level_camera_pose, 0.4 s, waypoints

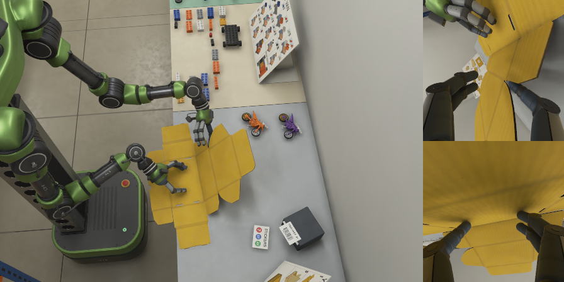R -160 1597 715, 76 64 10, -6 -8 99, 79, tips 0 -49 146, 12 48 146, -12 48 147. L -63 1533 847, 5 34 -94, 47 82 32, 53, tips 0 35 146, 12 -34 146, -12 -34 146. Base. Camera 2419, -2 87 49, 100 3 0
R460899429576564510494492599079t500500500i500500500m500500500 L484883462505534406547582532053t500500500i500500500m500500500 B500500500

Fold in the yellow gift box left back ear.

R460900428576564509495492600078t500498500i500495500 L480888465489552415536582545052
